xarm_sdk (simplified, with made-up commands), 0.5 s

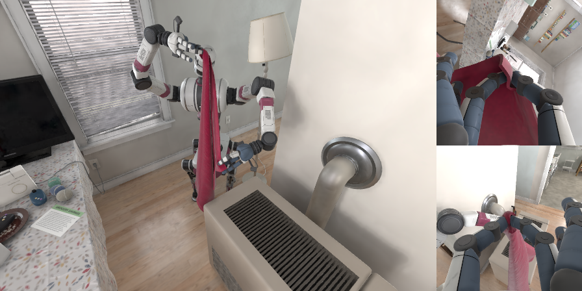R 593 112 1461, 29 93 -24, 96 -28 9, 0, tips 0 -10 144, 23 78 145, 0 6 148, -23 78 145. L 785 223 1041, 45 -85 -28, 56 2 83, 0, tips 0 9 144, 23 -77 145, 0 -4 147, -23 -78 145. Camera 1455 345 1615, -80 -16 -57, -18 98 -3
right.set_servo_cartesian([592.7, 112.4, 1461.1, 159.6, -75.1, 93.7])
right.set_gripper_position(0)
right.move_thumb(0.0, -10.3, 143.7)
right.move_index(23.0, 78.0, 145.3)
right.move_middle(0.0, 5.6, 147.5)
right.move_ring(-23.0, 78.0, 145.3)
left.set_servo_cartesian([785.0, 223.0, 1040.6, 108.6, 29.1, 37.1])
left.set_gripper_position(0)
left.move_thumb(0.0, 9.2, 144.4)
left.move_index(23.0, -77.4, 145.0)
left.move_middle(0.0, -4.1, 147.4)
left.move_ring(-23.0, -78.1, 144.8)

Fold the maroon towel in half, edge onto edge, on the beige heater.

right.set_servo_cartesian([573.9, 145.6, 1457.4, 161.2, -76.0, 94.1])
right.move_thumb(0.0, 17.0, 127.3)
right.move_index(23.0, 77.9, 145.3)
right.move_middle(0.0, -38.4, 111.7)
right.move_ring(-23.0, 77.9, 145.4)
left.set_servo_cartesian([827.4, 284.7, 1079.6, 107.5, 8.4, 44.3])
left.move_thumb(0.0, -20.1, 126.1)
left.move_index(23.0, -77.5, 145.0)
left.move_middle(0.0, 40.0, 111.2)
left.move_ring(-23.0, -78.5, 144.9)
